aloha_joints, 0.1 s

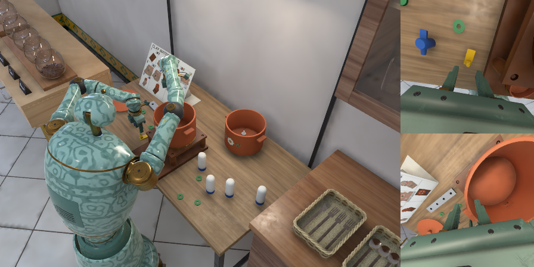R joints 126 -3 -92 40 -121 127 46, 649 -21 282, 0 -1 -100, -73 -68 0, 34. L joints 114 34 -104 109 -119 94 24, 514 130 87, 3 1 -100, -38 -92 -2, 40. Torso joints 159. Base. Camera -446 -879 1429, 59 37 -72, 52 -85 -1
[1.981, 0.590, -1.815, 1.903, -2.075, 1.634, 0.426, 0.36, 2.191, -0.059, -1.612, 0.692, -2.119, 2.211, 0.803, 0.31, 0.159, 0.000, 0.000, 0.000]

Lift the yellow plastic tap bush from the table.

[1.961, 0.588, -1.824, 1.886, -2.063, 1.614, 0.367, 0.36, 2.191, -0.058, -1.612, 0.695, -2.119, 2.211, 0.804, 0.31, 0.159, 0.000, 0.000, 0.000]
